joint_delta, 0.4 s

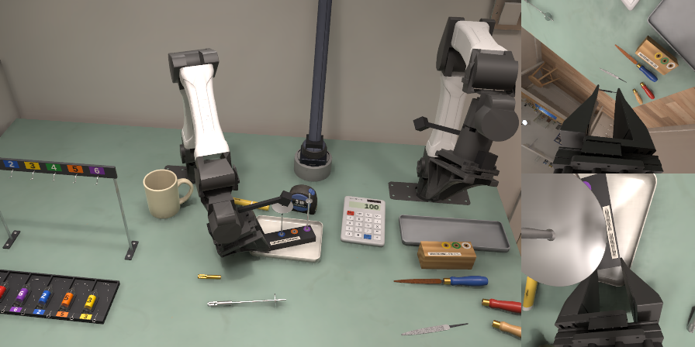R joints 22 11 122 47 70 90, 292 -98 20, -13 31 -94, 93 37 0, 40. L joints 2 -13 96 73 80 29, 315 240 220, 39 -19 -90, -35 87 -34, 30. Camera 1100 -7 891, -76 -9 -64, -12 99 0

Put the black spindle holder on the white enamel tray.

R501500500503497501515
